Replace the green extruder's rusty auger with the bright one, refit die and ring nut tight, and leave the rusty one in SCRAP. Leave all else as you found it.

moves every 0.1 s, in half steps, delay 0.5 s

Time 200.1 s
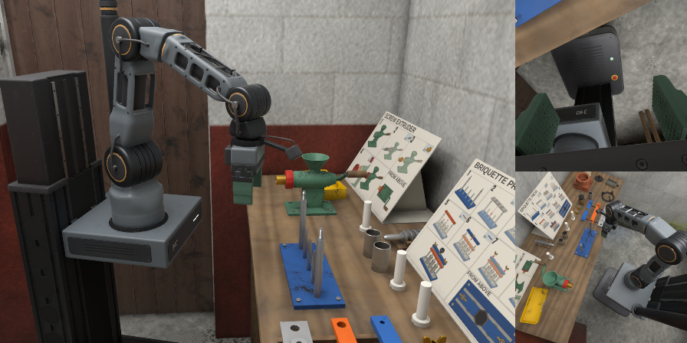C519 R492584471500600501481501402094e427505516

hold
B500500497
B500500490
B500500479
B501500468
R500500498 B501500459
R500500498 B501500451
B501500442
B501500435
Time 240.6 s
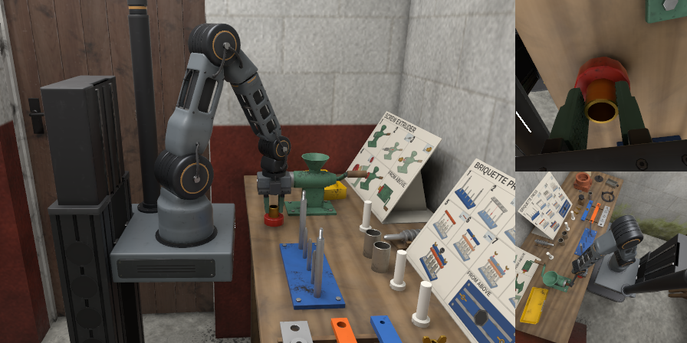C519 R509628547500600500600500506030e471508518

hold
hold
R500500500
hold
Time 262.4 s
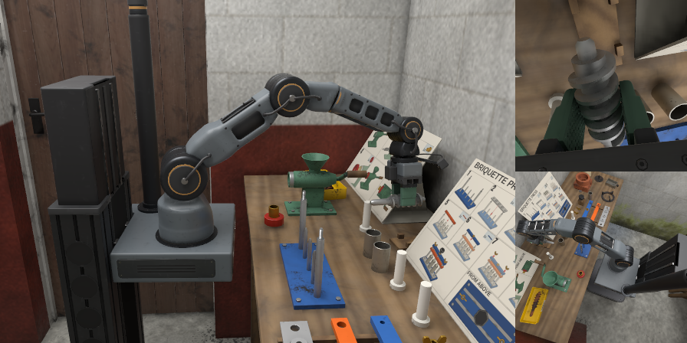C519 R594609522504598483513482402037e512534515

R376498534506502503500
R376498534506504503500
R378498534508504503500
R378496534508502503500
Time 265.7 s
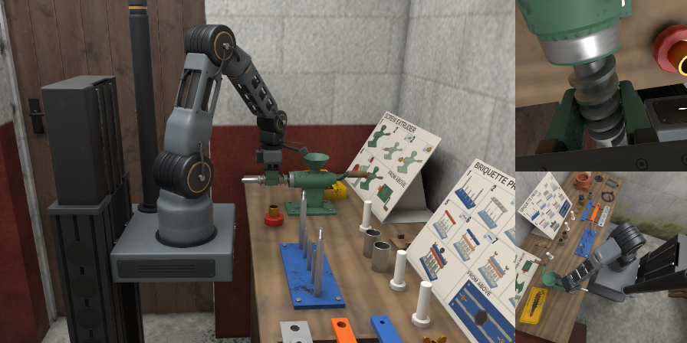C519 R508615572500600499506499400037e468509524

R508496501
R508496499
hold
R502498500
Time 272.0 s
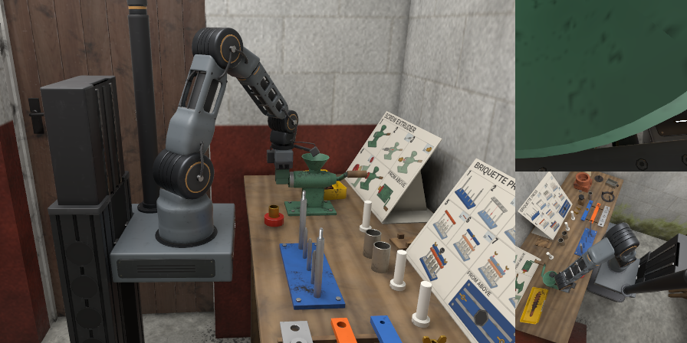C519 R516615573500600499506499400016e473510526

R500502498500500500514
hold
hold
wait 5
R500494500
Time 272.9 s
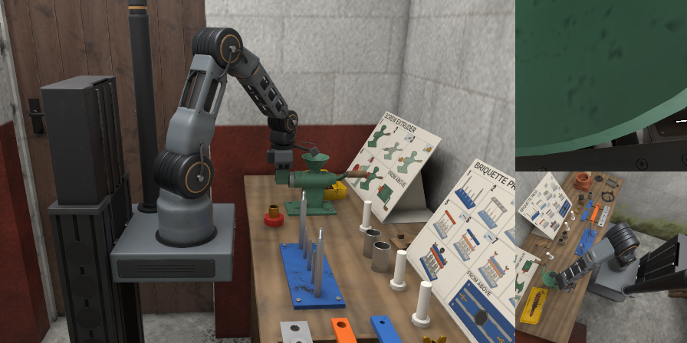C519 R516615573500600499506499400016e472510526

R498484500
R494472497500496500500
R493466493500488500500
R492468487500472500520
R491478477500456500500
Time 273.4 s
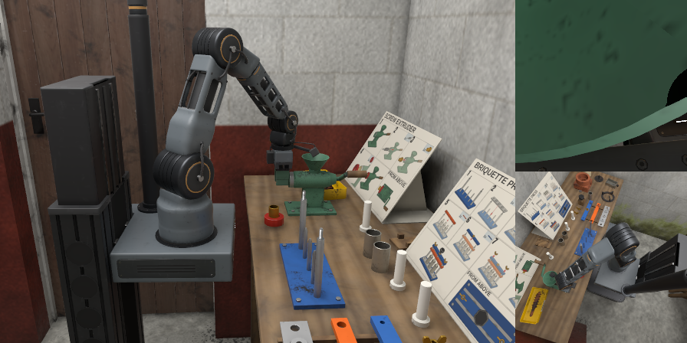C519 R516616573500600499506499400030e472510526

R490492468500440500500
R491508462500426500500
R491518460498418500500
R491520460498416500500
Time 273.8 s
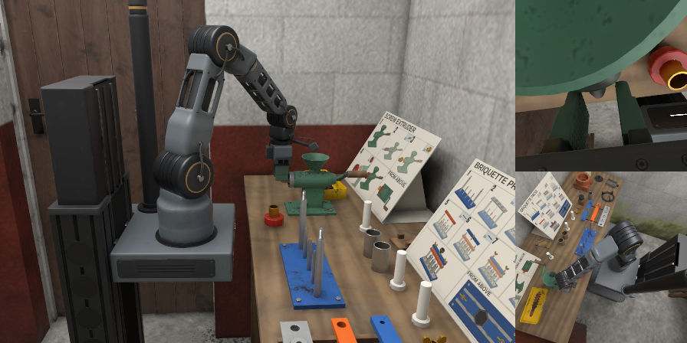C519 R515610572500600500510499400030e470509523

R491520458498416500500
R491520458500416500500
R491520458500418502500
R491520460498418500500
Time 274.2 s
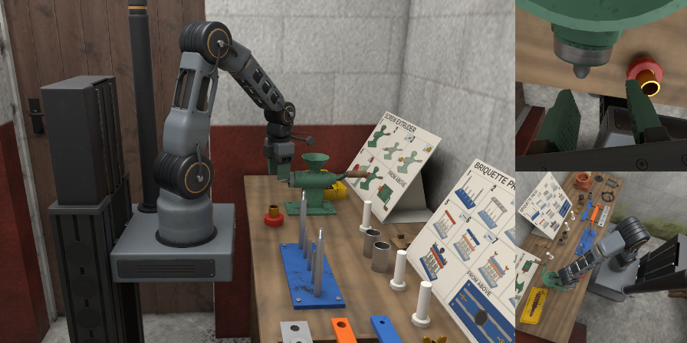C519 R513608566501600500550500413050e466507518

R491518462498422500500
R492516467500430500500
R496514473500444500500
R496510481498462500500
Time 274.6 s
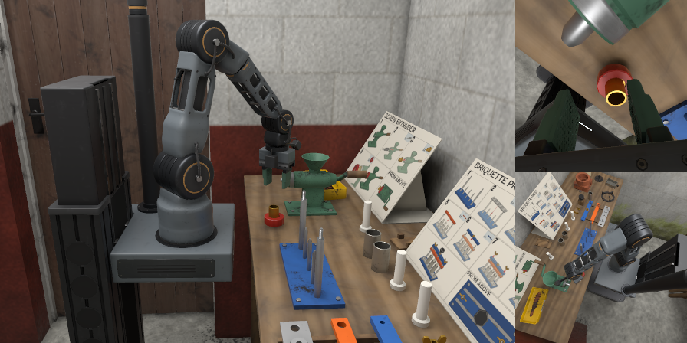C519 R511613557501600500591499458050e464506515

R497504490498478500500
hold
hold
hold
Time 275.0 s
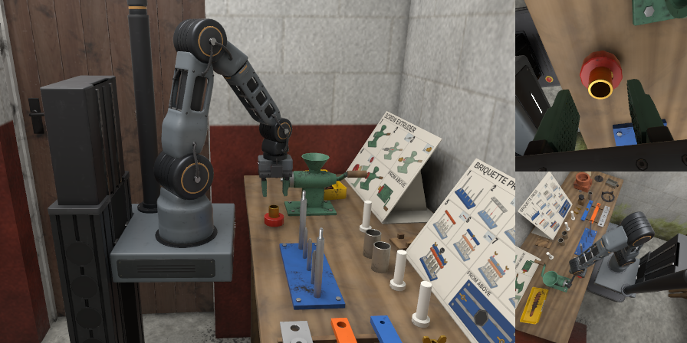C519 R510617549500600501598500518050e463506512

R500512498500500500494
R501524496
R501536496
R500540498
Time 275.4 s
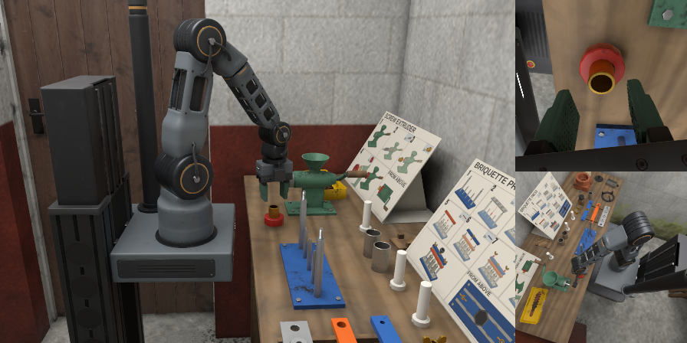C519 R509618547500600500595500532050e463505512

R500536498
R500524500
R500512500
hold
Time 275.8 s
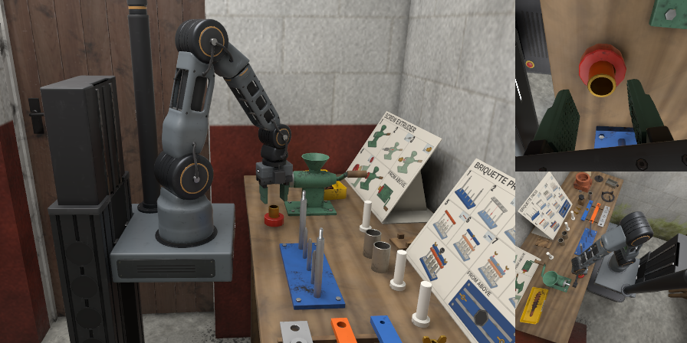C519 R509620546500600500595500532050e465506513

hold
R500500500500500500460
R500500500500500500460
R500500500500500500460
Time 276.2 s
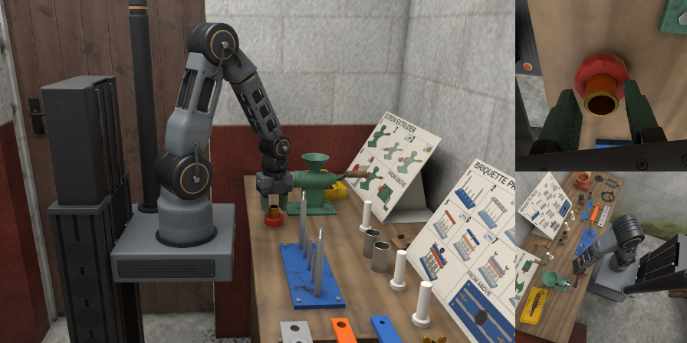C519 R509628546500600500595500532044e471508517

hold
R500500500500500500460
hold
hold
hold
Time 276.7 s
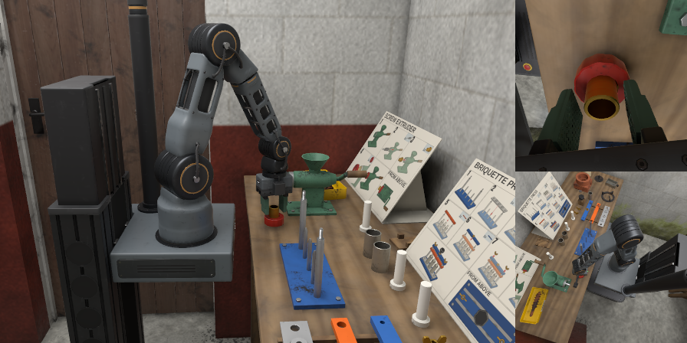C519 R509628546500600500595500532044e471508518

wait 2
R500490498
R500476500
R498458500500498500500
R498446502499492504500
R495448505497480510500
R493458509492468515500
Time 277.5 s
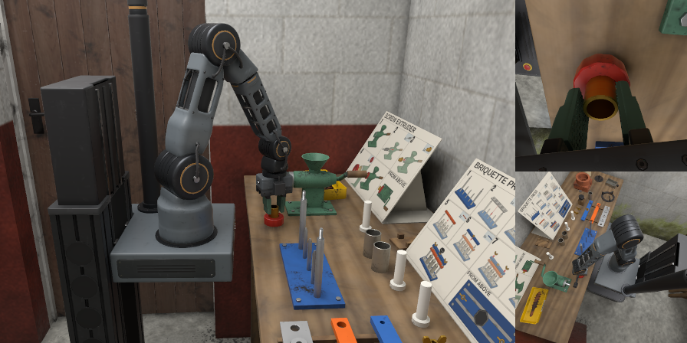C519 R509628546500600500595500532031e471508518

R486474512485452522500
R484488514480440528500
R484498514476434527500
R486502514472432525500
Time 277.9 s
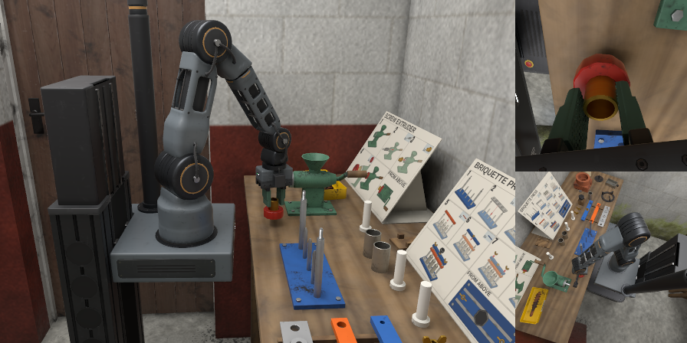C519 R509621546499600499594501534031e465506514

R486500514469432522500
R488500513465432518500
R490500513464432513500
R492500515462432509500
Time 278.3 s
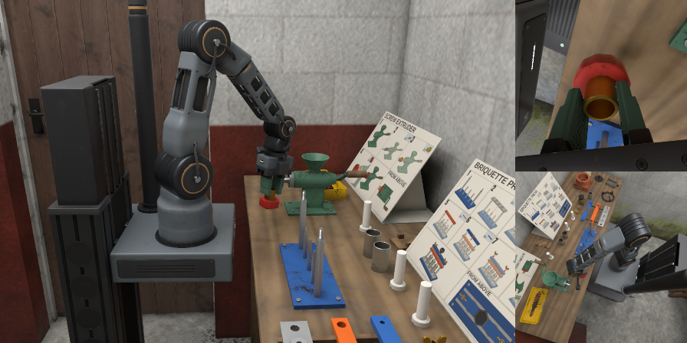C519 R506615549486598487576519562031e466507516

R494498517463434503500
R494498517462432499500
R494498515462432495500
R495498520463432489500
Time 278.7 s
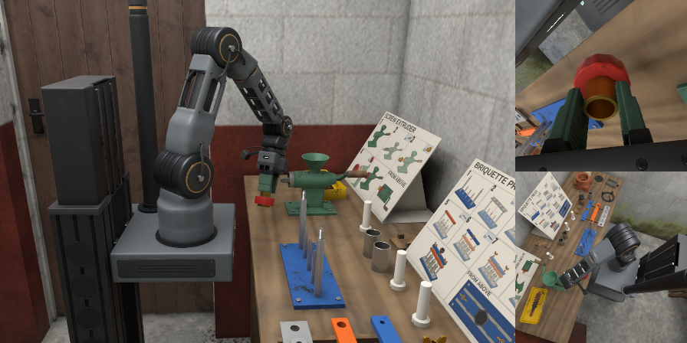C519 R503615551485589457533545583031e472510527

R497496522466432483500
R497496524466432479500
R497496526469432476500
R496496528473432474500
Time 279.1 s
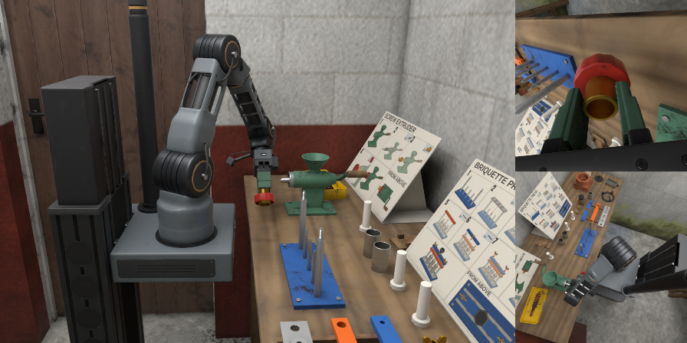C519 R502615555510573433491568573031e470515538

R494496529478432471500
R494496531482432467500
R494496531487434464500
R496496532491438464500
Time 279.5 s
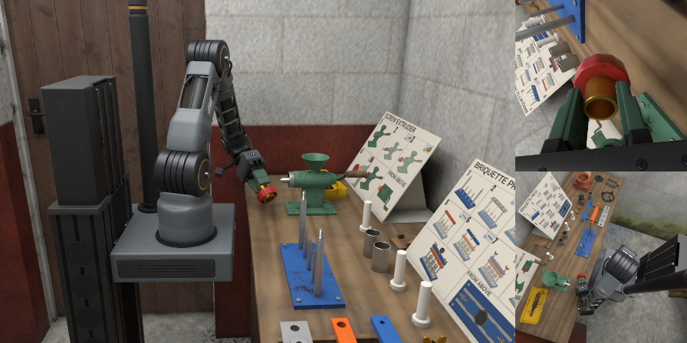C519 R501614559553551432470586542031e463518547

R500496526494446471500
R505498521495458477500
R511498512498474486500
R511498506499488492500
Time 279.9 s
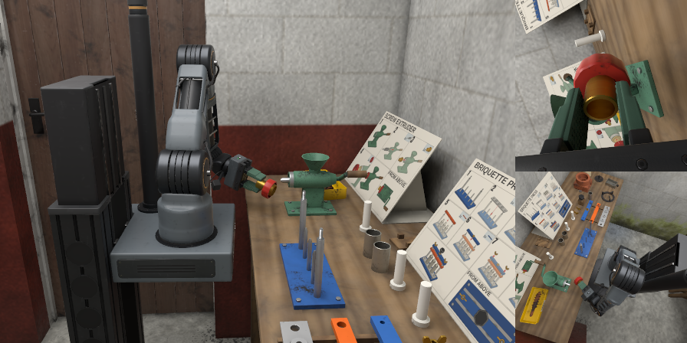C519 R501614565589526462476597511031e455522553

R508498501501496496500
hold
R500498500500500498500
hold
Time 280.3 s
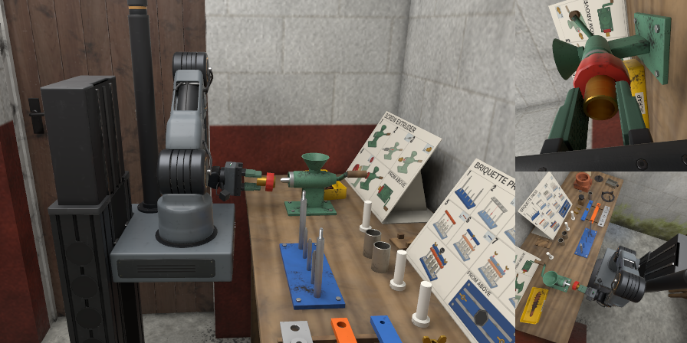C519 R501613571600504500496600500031e451527559

R502498500
R514498500500498498500
R528496500
R536496499
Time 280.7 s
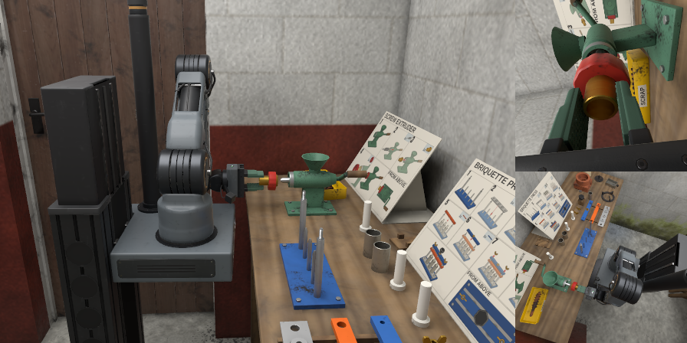C519 R502613572600501506499600500031e452528560

R534496501
R520498501
hold
hold
hold
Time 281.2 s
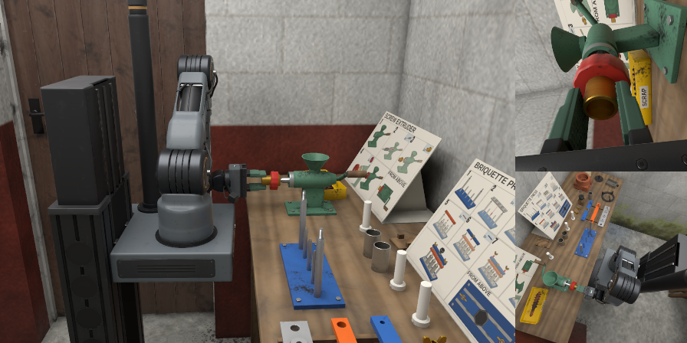C519 R505613572600500507500600500031e455528560

hold
R502498500
R504500503
R505500505
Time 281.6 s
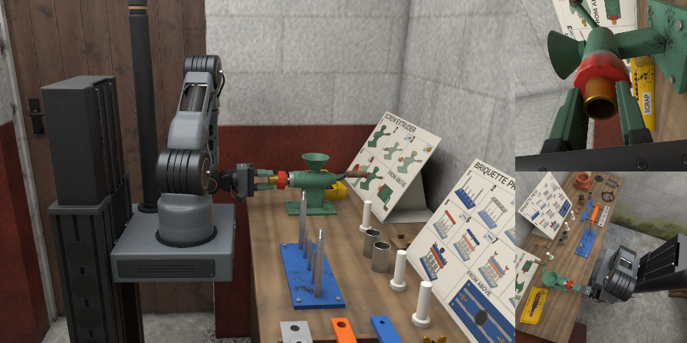C519 R510613572600500507500600500031e459528560

R508500503
R508498501
R510498499
R510498499
R510498499
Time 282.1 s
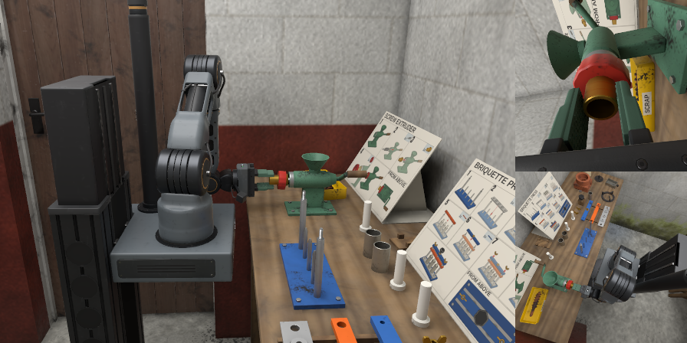C519 R510613573600500507500600500031e459528560

R508498501
R510498501
R510500499
R510500499
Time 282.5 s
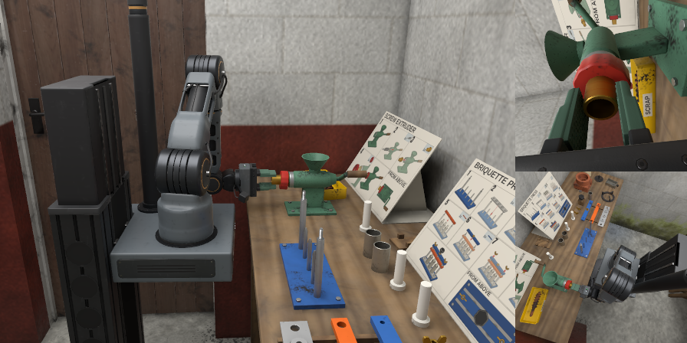C519 R512613573600500507500600500031e461528560

R510498499
R510498499
R508498499
R500498500
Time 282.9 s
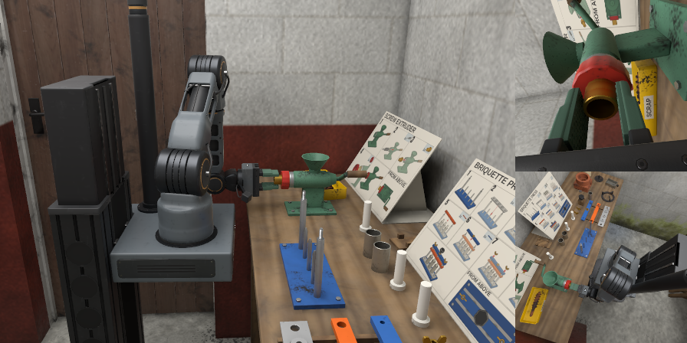C519 R514613573600500507500600500031e462528559

hold
hold
hold
hold
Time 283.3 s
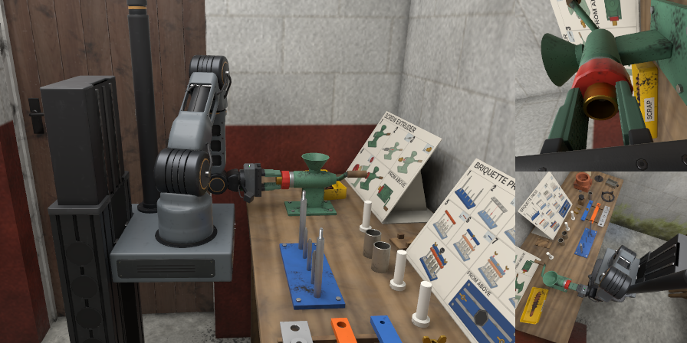C519 R516613573600500507500600500031e464529559

hold
R500500500500500500540
R500500500500500500540
R500500500500500500540
R500500500500500500539
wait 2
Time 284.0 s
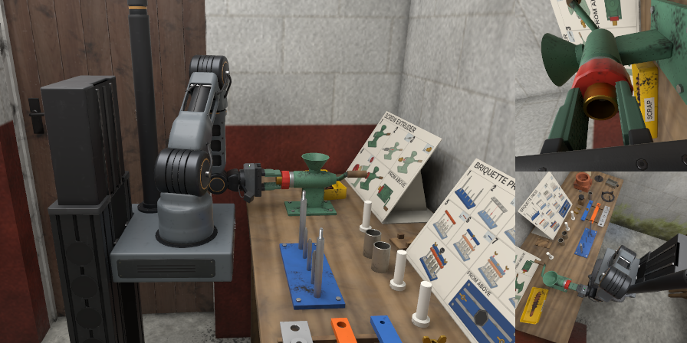C519 R516613573600500507500600500031e464529559

hold
hold
R506500499
R517500496
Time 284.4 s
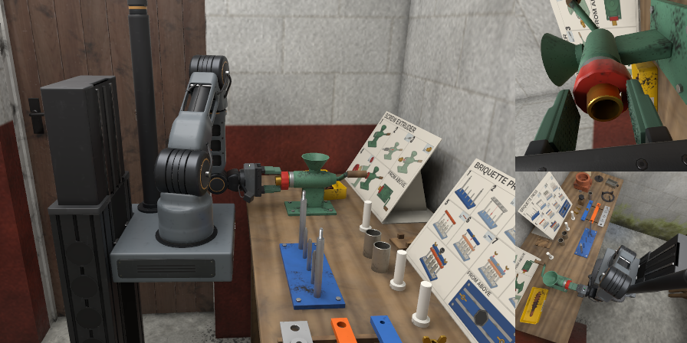C519 R515613573600501507499600500058e464529559

R525500495
R527500496500502500500
R521502497
hold
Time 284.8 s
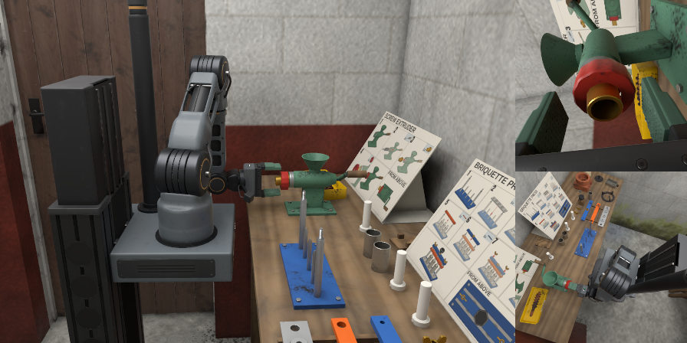C519 R515613573600500507500600500075e464529559

R502500498
hold
R500500500500500500460
R500500500500500500460
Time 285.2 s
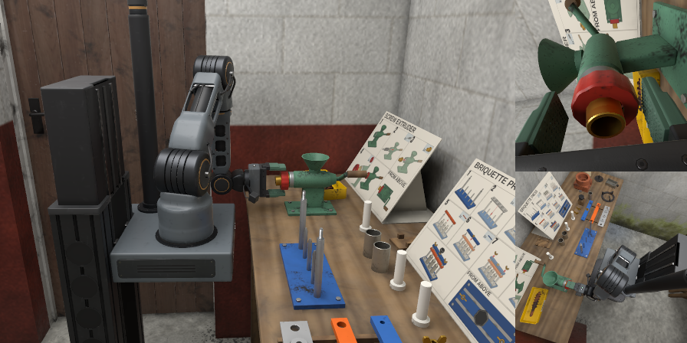C519 R520613573600500506500600500075e467529558

R500500500500500500460
hold
hold
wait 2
R500500500500500500460
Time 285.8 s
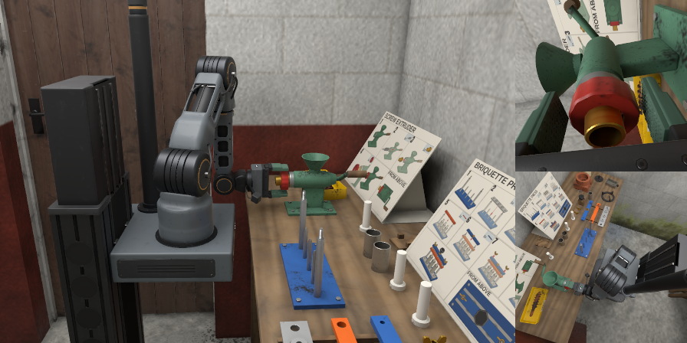C519 R521613572600500506499600500075e468529558

R500498500500500500460
R500498500500500500490
R500500500500500500490
R500500500500500500490
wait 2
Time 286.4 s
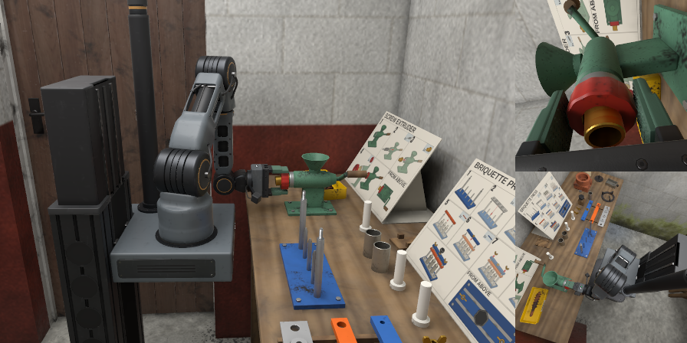C519 R521613572600501506499600500060e468529558

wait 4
R500498500
R502498500
R506498499
R510500499
R510500501
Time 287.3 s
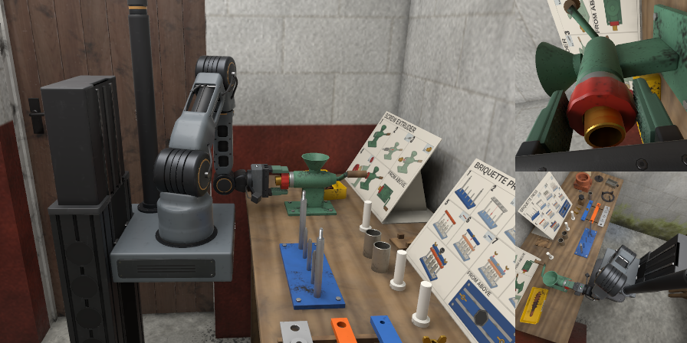C519 R521613572600501506499600500060e468529558

R506500501
hold
hold
R504500501544500504500
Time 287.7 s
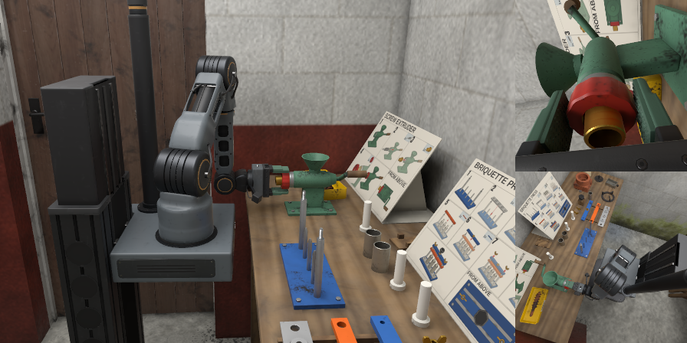C519 R522613572600501506499600500060e469529558

R504500501590500506500
R504500501610500507500
R504498501610500507500
R504498501610498507500
R504498499612498507500
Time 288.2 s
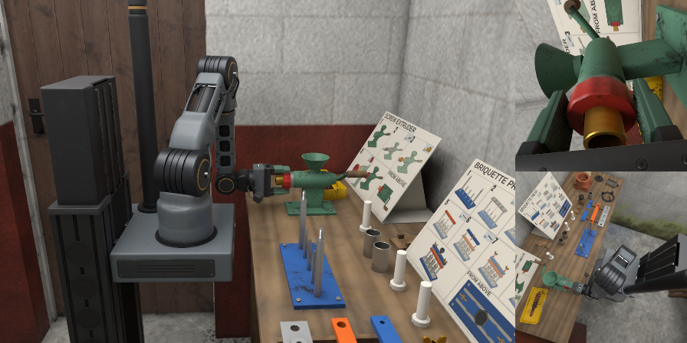C519 R523613572600500506500600500060e469529558

R504496499612500507500
R504496499612500507500
R505496497612500507500
R503496496612500507500
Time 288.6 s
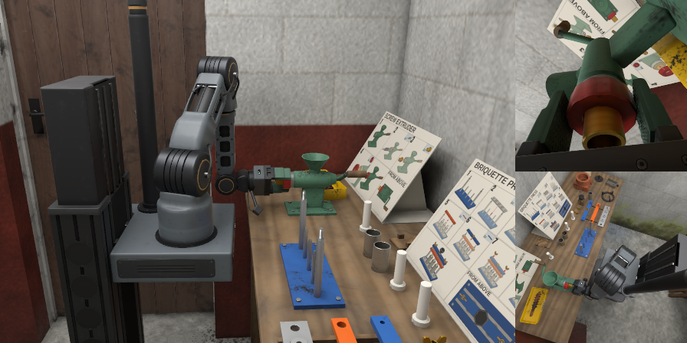C519 R523613573600500506496576565060e469529558

R503496494612500505500
R503496494610500505500
R503496492610500507500
R503496492612500507500
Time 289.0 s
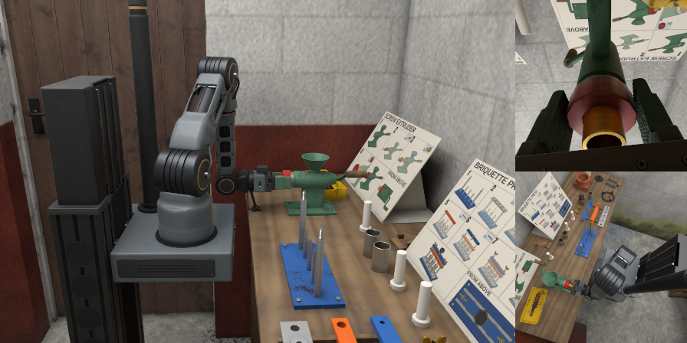C519 R523614573600500506494506600060e469529558

R503496492612500505500
R503498490610500505500
R503498490610500507500
R503500490604502506513
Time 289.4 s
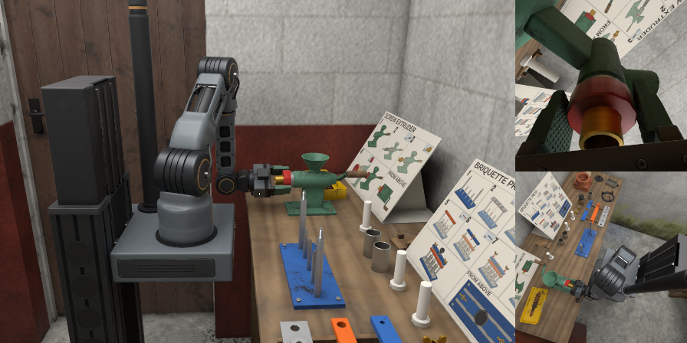C519 R523613574600500506496432573060e469529559

R503500490566502505500
R503502490526502502500
hold
hold
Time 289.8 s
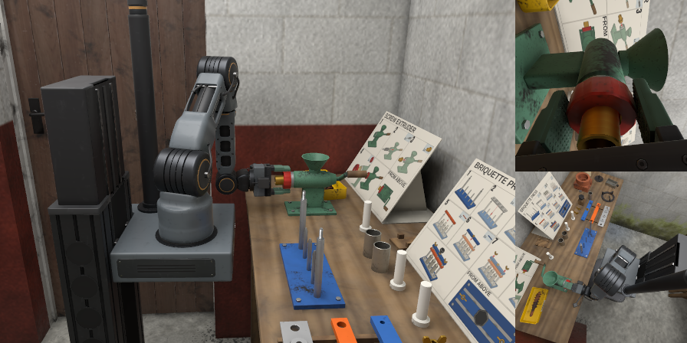C519 R523613574600500507500400491060e469529558

hold
R498500500490500499500
R498500500450500497500
R498500502406500495500
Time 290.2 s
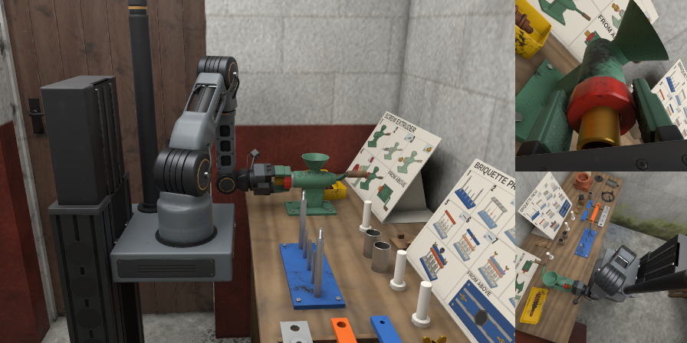C519 R523613573600500506502412453062e470529558

R500498500384500493500
R500500500380500492500
R500500498380500492500
R498500500380500492500
